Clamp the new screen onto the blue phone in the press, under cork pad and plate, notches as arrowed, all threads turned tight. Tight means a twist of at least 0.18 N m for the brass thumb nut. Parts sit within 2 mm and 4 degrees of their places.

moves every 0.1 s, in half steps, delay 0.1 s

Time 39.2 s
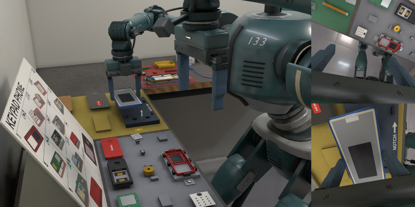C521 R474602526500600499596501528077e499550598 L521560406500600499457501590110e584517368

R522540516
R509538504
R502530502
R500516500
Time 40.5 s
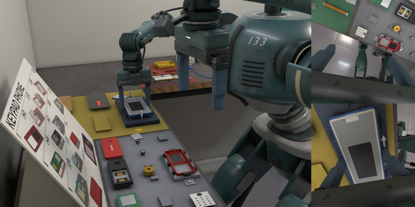C521 R480612531500600499597500525077e505555603 L521560406500600499457501590110e584517368

R500508500
R500508500
R500506500
hold
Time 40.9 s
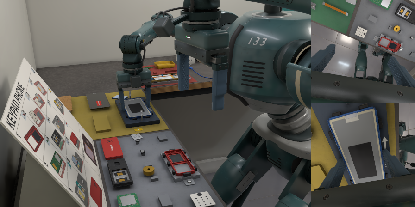C521 R480614531500600499597500525077e505555603 L521560406500600499457501590110e584517368

hold
R500500500500500500500
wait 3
R500500500500500500514
hold
hold
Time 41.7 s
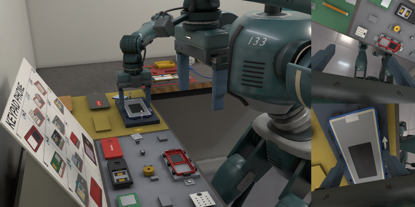C521 R480614531499600499597501525078e505556603 L521560406500600499457501590110e584517368

hold
hold
hold
R500482500
R495462505
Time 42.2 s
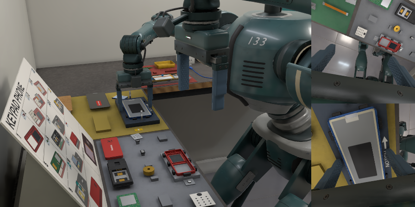C521 R480614531500600499597501525091e505556603 L521560406500600499457501590110e584517368

R475448517
R450446535500500500504
R427464552
R413486561
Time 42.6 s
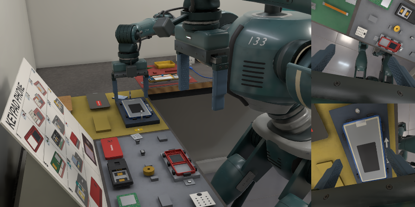C521 R476606534499600499597501525091e507555604 L521560406500600499457501590110e584517368

R405500566502498500500
R405502566
R409502564500498502500
R418506558500498502500
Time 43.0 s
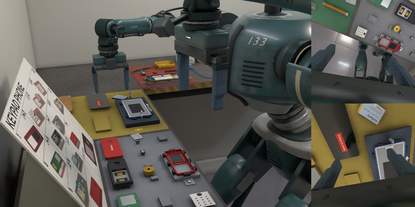C521 R456602548501600499597500526095e507555604 L521560406500600499457501590110e584517368

R438518544
R459532529
R479538515
R493532506
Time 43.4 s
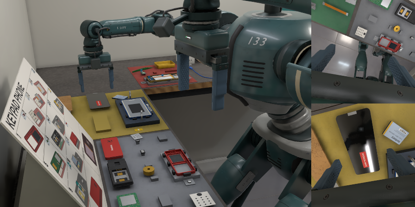C521 R444605557500600499596500527095e504555602 L521560406500600499457501590110e584517368

R498518500
hold
hold
hold
